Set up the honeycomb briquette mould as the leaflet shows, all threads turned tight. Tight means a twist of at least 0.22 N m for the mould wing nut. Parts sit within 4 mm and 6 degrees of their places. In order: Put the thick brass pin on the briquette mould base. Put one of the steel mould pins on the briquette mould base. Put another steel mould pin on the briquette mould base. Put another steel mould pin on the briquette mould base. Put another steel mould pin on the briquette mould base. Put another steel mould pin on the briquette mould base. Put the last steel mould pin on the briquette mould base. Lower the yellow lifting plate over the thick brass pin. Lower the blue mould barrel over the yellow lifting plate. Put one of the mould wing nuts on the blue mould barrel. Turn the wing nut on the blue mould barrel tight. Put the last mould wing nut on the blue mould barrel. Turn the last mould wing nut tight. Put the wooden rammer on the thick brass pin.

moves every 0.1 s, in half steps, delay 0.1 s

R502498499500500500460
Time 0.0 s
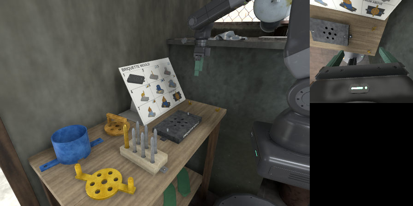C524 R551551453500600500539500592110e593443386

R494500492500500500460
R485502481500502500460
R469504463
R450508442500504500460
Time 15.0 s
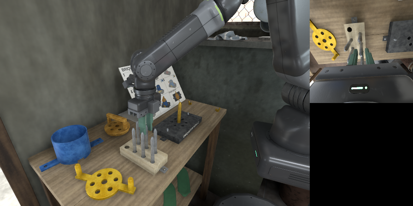C524 R487581363500600500561500579022e554459354

hold
hold
hold
hold
R503488500
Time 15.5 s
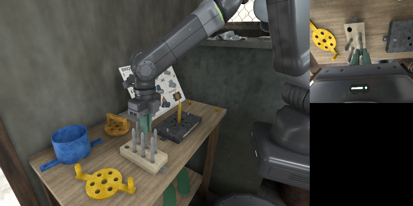C524 R487581363500600500561500579011e554459354

R503472500
R504444502
R505418506
R520414525
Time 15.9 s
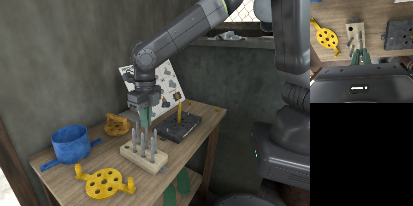C524 R488573363500600500561500579011e558456355

R538428549
R553446568
R560458577
R563462581
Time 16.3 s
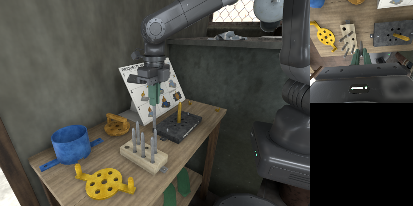C524 R496558375500600500561500579011e570449360

R564464582
R564466582
R564464582
R562464583
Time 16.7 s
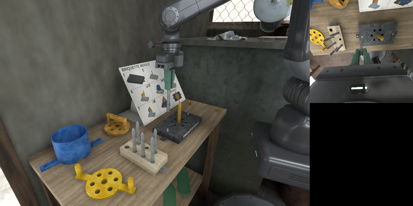C524 R510551393500600499561500579011e583444366

R562466583
R560478577
R556494573
R544528557
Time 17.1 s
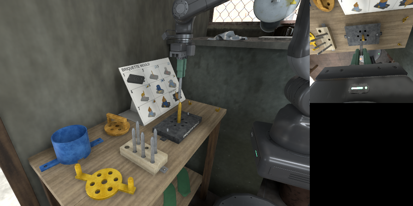C524 R524545411500600499561500579011e592441370

R528566536
R512590519
R504594505
R502582499
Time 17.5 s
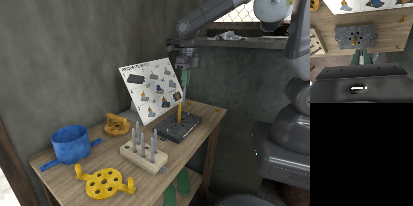C524 R529560418500600500561500579011e588443375

R502566499
R502546499
R502526499
R502512499
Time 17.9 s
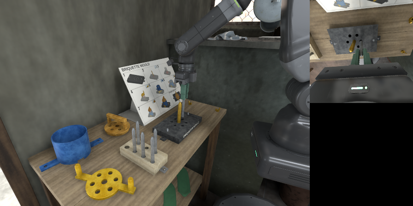C524 R529574418500600500561500579011e578447379

hold
hold
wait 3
R500498497
hold
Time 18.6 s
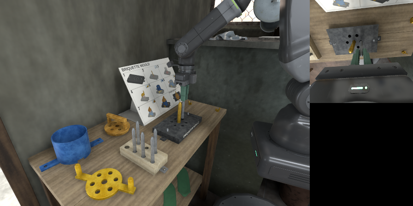C524 R529575418500600500561500579011e577447379

hold
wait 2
R502502499
R502506499
R502508499
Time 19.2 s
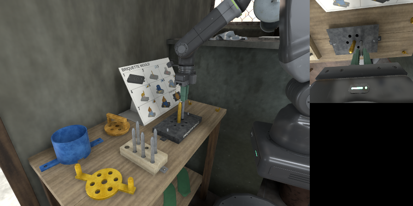C524 R529575418500600500561500579011e577447379

R503508500
R503510500
R502510499
R502510499
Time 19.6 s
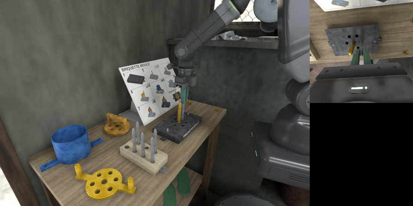C524 R529578418500600500561500579011e575448380

R502508499
R502508499
R502510499
R502510499
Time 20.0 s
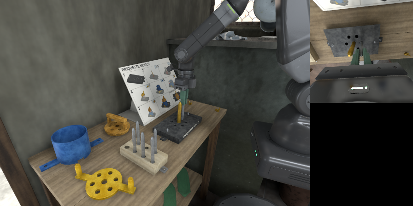C524 R529580418500600500561500579011e573449381

R502506499
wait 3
R502500499500500500511
hold
hold
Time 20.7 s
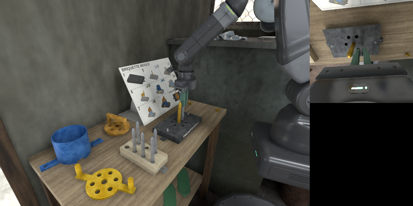C524 R529581418500600500561500579011e572450381

hold
hold
R500490500
R500476500
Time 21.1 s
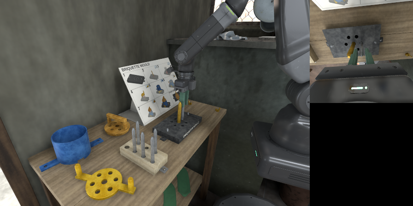C524 R529582418500600500561500579022e572450381

R502450499
R500426497
R488422484
R469438466
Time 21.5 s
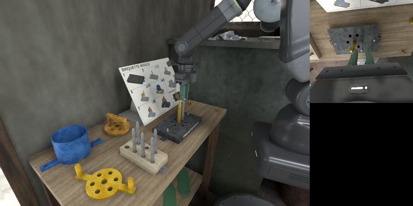C524 R528571418500600500561500579022e579446378

R450466448
R434490435
R427502425
R425506424
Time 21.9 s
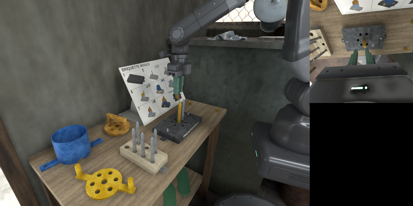C524 R518563407501600500561499579022e580445372

R425506424
R427506425
R427506425
R427504425
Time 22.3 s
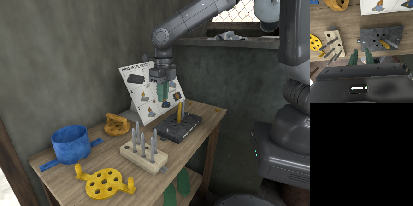C524 R501564390501600500561499579022e570449367

R429506428
R436508433
R450522448
R467542465
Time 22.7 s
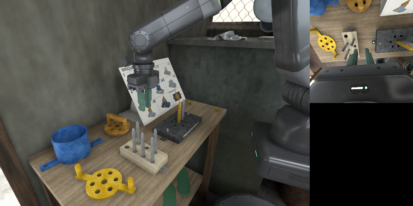C524 R485566374501600500561499579022e559455360

R482554481
R495556494
R502546499
R503530500
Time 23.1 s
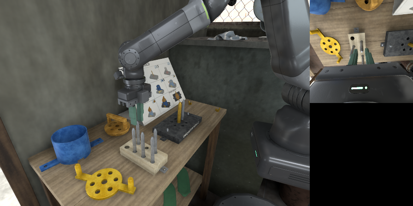C524 R479577369501600500561499579022e551461357

R501512502
hold
hold
R503498500
hold
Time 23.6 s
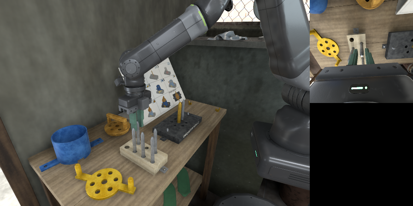C524 R479581369500600500561500579022e549462357

hold
R504500502
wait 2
R503498500500500500478
hold
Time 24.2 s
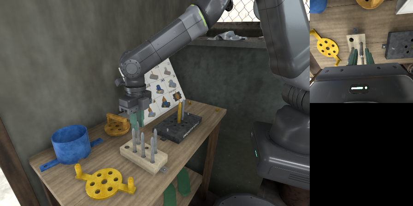C524 R480581369500600500561500579022e549462357

hold
R501498502
hold
R503488500
R503474500
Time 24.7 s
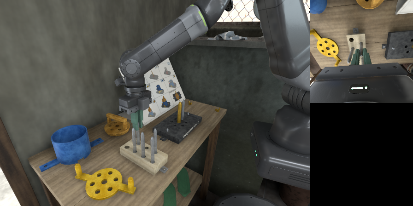C524 R480581369501600500561500579011e549462357

R503448500
R502420503
R514416515
R529432534
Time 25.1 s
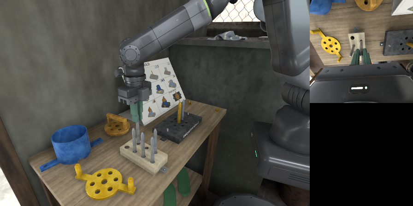C524 R480571369500600500561500579011e554458358

R546460556
R560486575
R568500584
R571504584
